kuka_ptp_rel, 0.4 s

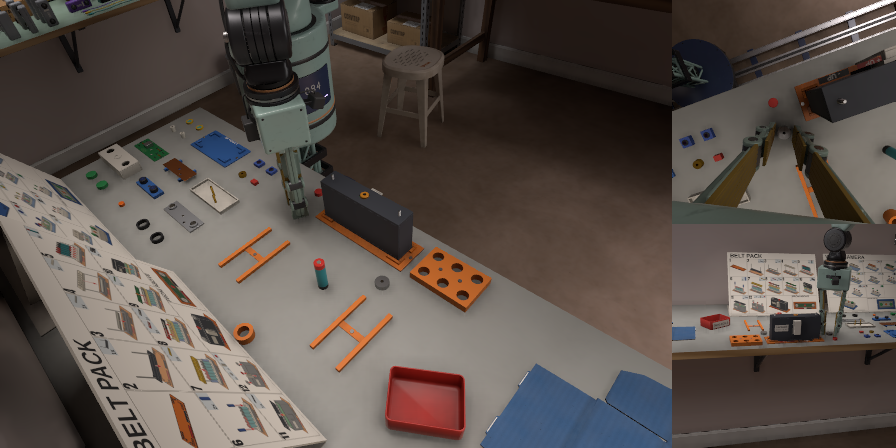R joints 40 39 126 0 15 -102, 496 -390 24, 0 0 -100, 89 -46 0, 34. Torso joints 144. Base. Camera 1051 -761 606, -54 46 -71, 71 70 -9

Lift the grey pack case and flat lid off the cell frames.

PTP_REL {A1 0.00, A2 -3.14, A3 -0.33, A4 0.15, A5 3.48, A6 -0.16}
